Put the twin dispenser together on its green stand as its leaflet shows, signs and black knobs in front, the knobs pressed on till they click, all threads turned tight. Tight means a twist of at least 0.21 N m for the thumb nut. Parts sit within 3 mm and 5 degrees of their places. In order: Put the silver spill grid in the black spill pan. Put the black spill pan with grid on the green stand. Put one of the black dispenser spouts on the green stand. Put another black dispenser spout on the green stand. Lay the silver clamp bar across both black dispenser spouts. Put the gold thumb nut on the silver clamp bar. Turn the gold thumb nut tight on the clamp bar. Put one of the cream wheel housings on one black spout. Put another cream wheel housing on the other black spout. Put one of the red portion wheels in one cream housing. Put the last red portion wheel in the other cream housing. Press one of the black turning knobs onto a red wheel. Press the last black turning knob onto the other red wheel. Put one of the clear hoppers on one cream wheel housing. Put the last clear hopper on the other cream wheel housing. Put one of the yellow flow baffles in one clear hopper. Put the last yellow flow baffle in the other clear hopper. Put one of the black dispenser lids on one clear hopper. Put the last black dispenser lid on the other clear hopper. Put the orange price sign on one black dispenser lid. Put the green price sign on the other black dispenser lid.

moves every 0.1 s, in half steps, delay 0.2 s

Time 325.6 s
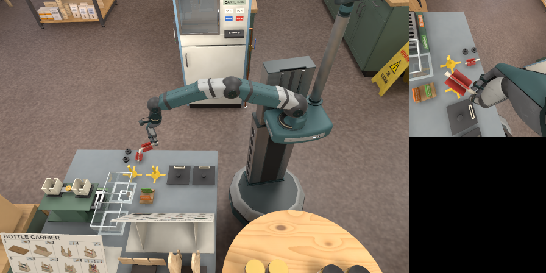C550 R418776470516584448448552568004t515537624i524555626m506556625e515701485

R525448469497532482500
R526448467499532483500
R526448467500532484500
R525450469502530483500
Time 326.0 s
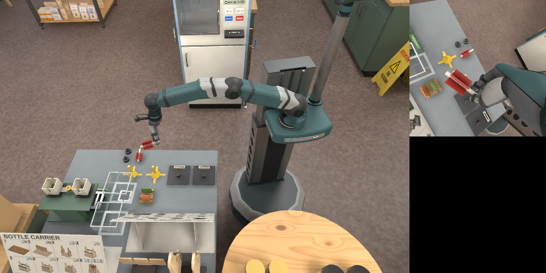C550 R423763463512580442474559576004t515537624i523555626m506556625e516699482

R514468481502518489500
hold
hold
R502500501
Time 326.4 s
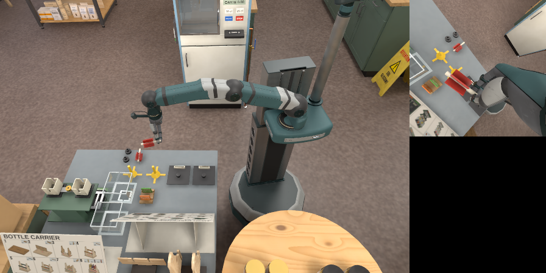C550 R427755457509580441493560580004t515537624i523555626m506556625e516700479

R501500498500500500500
hold
R500500500
hold
B497500504
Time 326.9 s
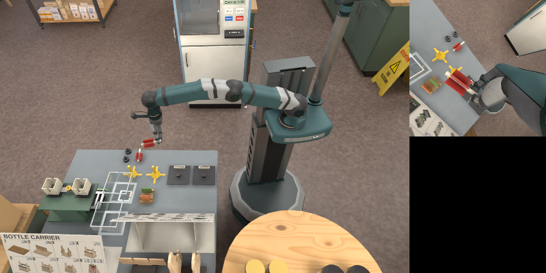C550 R427755457509580441493560580004t515537624i523555626m506556625e516700479

Rt501518493i498488495m500492496 B493500511
B488500519
B482500527
R501498498 B477499535
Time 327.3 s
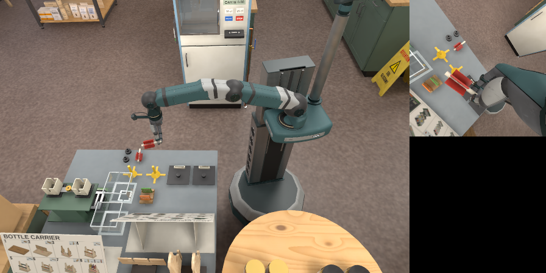C550 R428755456511580441491560580004t514537624i523555626m506556625e516700479

B472499542
B467499548
R500500500 B463498555
R500500500 B459498563
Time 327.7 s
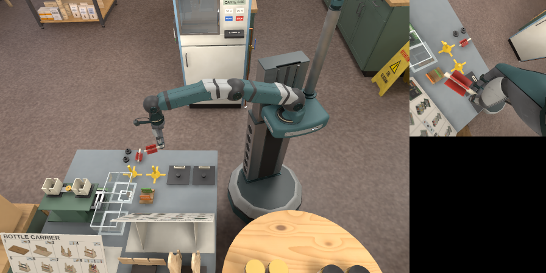C550 R432755448517580442483560578004t514536624i523555626m506556625e518700480

B456497567
B452497572
B450496577
R500500500 B447496580
